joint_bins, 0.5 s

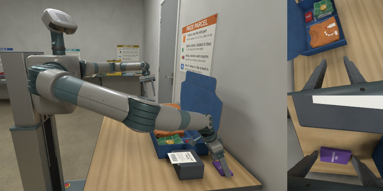R joints 80 34 -100 65 -112 52 -133, 844 -314 782, 45 -3 -89, 7 100 0, 104. L joints 82 66 -79 103 -75 71 -64, 606 324 971, 14 -47 -87, -97 9 -21, 52. Torso joints 678. Base. Camera 386 -908 1302, 13 96 -26, 99 -13 1

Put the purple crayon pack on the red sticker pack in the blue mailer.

128 128 127 129 126 127 130 200 128 128 128 128 128 128 128 104 128 128 128 128
